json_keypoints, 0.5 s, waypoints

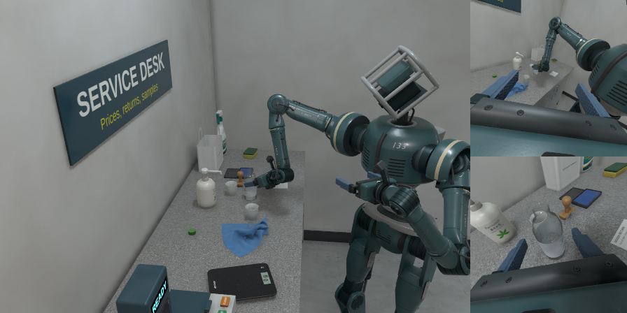R 308 -535 102, 12 -89 -44, -99 -13 0, 86. L 378 85 372, -23 -97 -10, -97 23 -4, 110. Camera 1342 832 958, -52 -76 -39, -82 58 -4
{"right": {"points": [293.6, -428.4, 154.9, 360.1, -528.5, 102.4, 255.2, -542.1, 101.9]}, "left": {"points": [405.4, 200.9, 384.9, 315.1, 99.7, 369.8, 441.5, 69.7, 374.8]}}

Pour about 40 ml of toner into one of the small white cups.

{"right": {"points": [299.4, -474.3, 138.2, 346.9, -577.0, 85.9, 280.0, -585.7, 85.6]}, "left": {"points": [405.6, 201.1, 384.6, 315.3, 99.9, 369.5, 441.7, 69.8, 374.6]}}
